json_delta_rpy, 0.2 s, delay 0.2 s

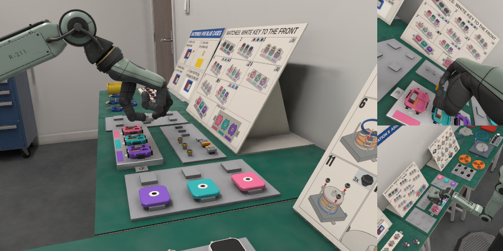R 525 247 849, 6 6 -100, 93 36 7, 5, tips 22 38 128, 24 71 131, 8 53 76, -13 50 68. Camera 709 -461 1050, -12 95 -28, 99 12 -3

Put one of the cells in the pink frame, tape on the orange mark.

{"arm": {"position": {"x": -11.3, "y": 1.8, "z": -9.2}, "rotation": {"roll": -0.3, "pitch": -0.6, "yaw": -0.1}, "grip": 0.00}}
